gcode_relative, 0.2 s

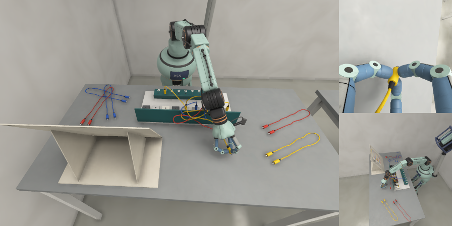R 790 112 49, 51 30 -80, 79 -53 31, 11, tips 0 -14 132, 11 6 134, -11 8 132. Base. Camera 1104 -176 688, -67 6 -74, 11 99 -2

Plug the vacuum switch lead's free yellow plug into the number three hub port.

G91 G1 X0.0 Y0.0 Z0.0 A0.0 B0.0 C0.0 S0.0
M100 (index) -1.0 -0.7 1.0
